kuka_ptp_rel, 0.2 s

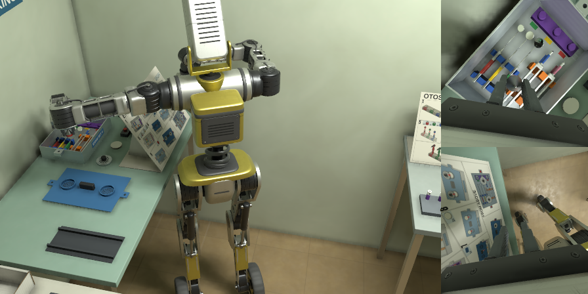R joints 86 8 -84 111 -92 97 -53, 300 40 1021, 0 0 -100, -40 -92 0, 26. L joints 100 99 -120 92 -92 51 -3, 358 572 907, 33 2 -94, 6 -100 0, 29. Torso joints 462. Base. Camera -1438 293 2105, 78 -17 -61, -23 -97 -1

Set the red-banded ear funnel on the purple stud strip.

L: PTP_REL {A1 -1.76, A2 -6.62, A3 -0.69, A4 0.24, A5 -0.31, A6 -2.23, A7 3.45}
L: GRIP(25.5)
